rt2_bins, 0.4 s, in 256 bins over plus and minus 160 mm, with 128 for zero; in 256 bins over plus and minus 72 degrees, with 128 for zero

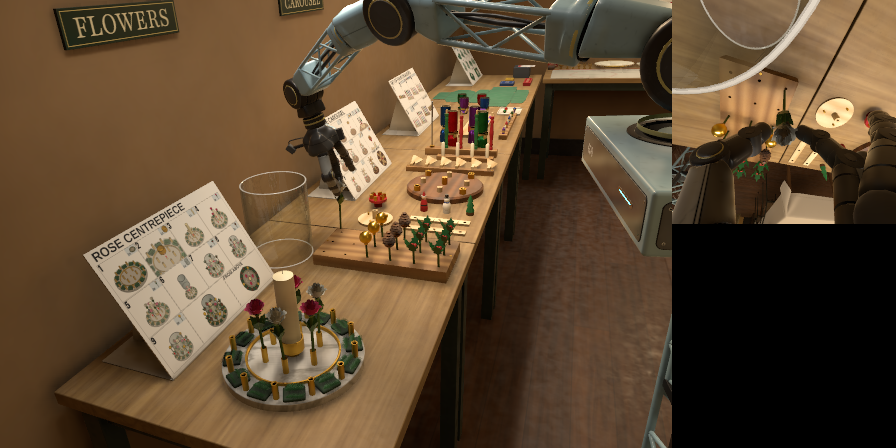R 716 -544 184, -26 -2 -97, 7 -100 1, 31, tips 0 -29 176, 30 112 167, 0 25 178, -30 112 167. Camera 377 817 692, 23 -88 -41, -97 -22 -7

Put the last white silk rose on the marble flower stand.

0 133 190 144 128 128 123 228 128 128 128 128 128 128 128 128 128 128 128 128
